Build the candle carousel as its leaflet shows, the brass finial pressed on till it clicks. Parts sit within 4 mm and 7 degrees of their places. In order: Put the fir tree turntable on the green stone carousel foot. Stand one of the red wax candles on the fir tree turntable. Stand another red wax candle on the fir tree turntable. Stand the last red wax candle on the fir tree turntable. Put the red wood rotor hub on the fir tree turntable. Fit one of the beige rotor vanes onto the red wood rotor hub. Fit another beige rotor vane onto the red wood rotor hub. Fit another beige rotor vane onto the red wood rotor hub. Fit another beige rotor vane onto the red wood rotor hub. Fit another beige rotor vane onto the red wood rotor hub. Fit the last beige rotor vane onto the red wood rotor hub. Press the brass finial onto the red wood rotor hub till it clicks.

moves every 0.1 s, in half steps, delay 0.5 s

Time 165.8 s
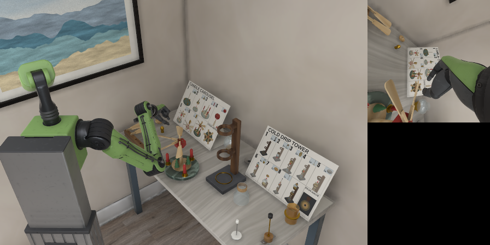C534 R464762646557581513500485599013t515527624i515567625m506543574r490540565e450769559

R429558565496476502500
R425560562496478502500
R422558556494478502500
R420558552494478500500
R418558550492478500500
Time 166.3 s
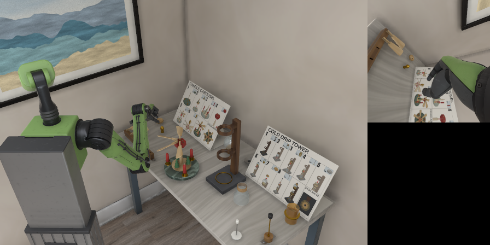C534 R447774666551582526476485596013t515527624i515567625m506543574r490540565e431773568

R414560546492480502500
R412558542492480502500
R412556538490480500500
R415554534490480498500
R425554529492482498500
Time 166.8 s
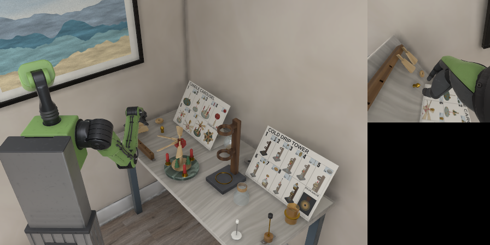C534 R427789682545584531457490590013t515527624i515567625m506543574r490540565e415771577

R447550522494488498500
R469542517494494500500
R486524511
hold
hold
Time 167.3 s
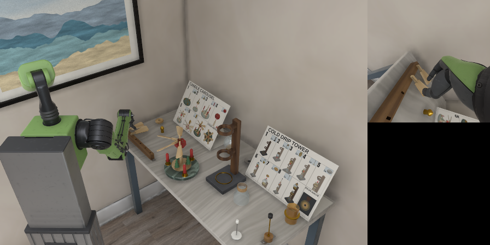C534 R406804692539587531442498581013t515527624i515567625m506543574r490540565e404764586

R498500498
hold
hold
hold
hold
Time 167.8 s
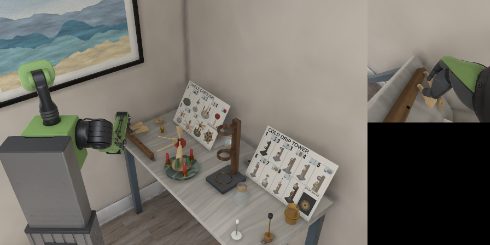C534 R402810694538587529439500580013t515527624i515567625m506543574r490540565e403760590

R500502500
hold
R500500500
hold
R504508502
R510524510500502498500
R517532513t500505500i500496500
R517532513502504500500
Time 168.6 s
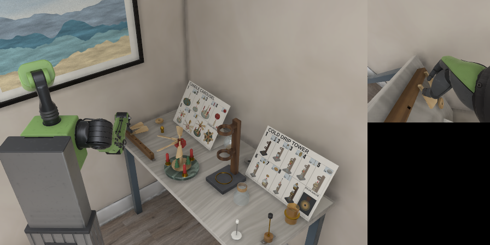C534 R402810694538587529439500580013t515527624i515567625m506543574r490540565e403760590

R510524510i500495500
R504510504t500504500i500495500
R500500500500500500500t500504500i500495500
Rt500504500i501495500
R500500500t500504500i501495500
Rt500504500i501495500
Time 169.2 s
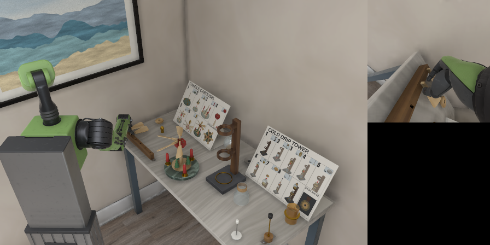C534 R405817696540587529441500581007t515531624i515564625m506543574r490540565e405756594

Rt500499500i500495500
Rt500501500
Rt501507498i501494498m500500499
Rt501513496i502490496m500500497r500500497
Rt501510497i501493497
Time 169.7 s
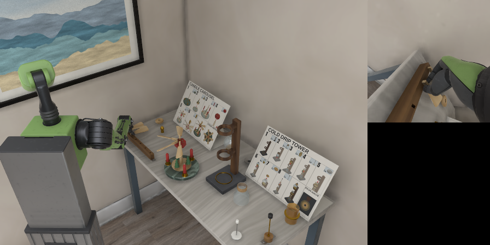C534 R405817697540587529441500581000t515536625i516557626m506543574r490540565e405756594

R500494500t500507498i501494498m500500497r500500497
R500484500m500500497r500500497
R500476500m500500497
R500472500m500500497r500500497
R500470498
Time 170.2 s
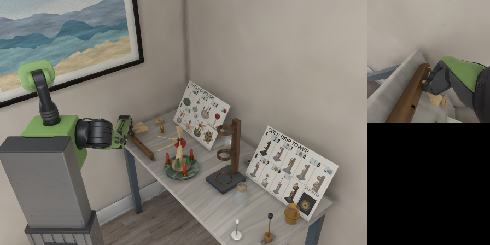C534 R405817697540587529441500581000t515537624i516555626m506543573r490541564e405756594

R504468496498500500500m500500497r500501498
R516460489496504500500
R531448483496510502500
R549442472496514504500
R564438465496518502500t501508498i501492497m500501499r500501499
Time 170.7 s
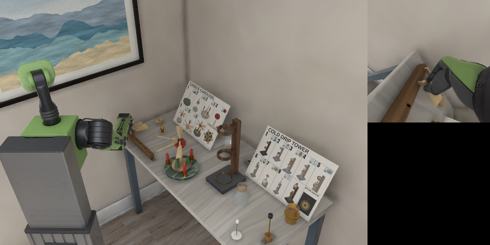C534 R405812697540587529441500581000t515537624i516555626m506543568r490541560e405758593

R576436462498520500500t501510497i501491496m500501498
R580434460500520500500t502511497i502489496r500501498
R580436458500522498500t502513496i502488496m500501498
R580436458502522498500t502514495i502487495
R582436458504522496500i502486494
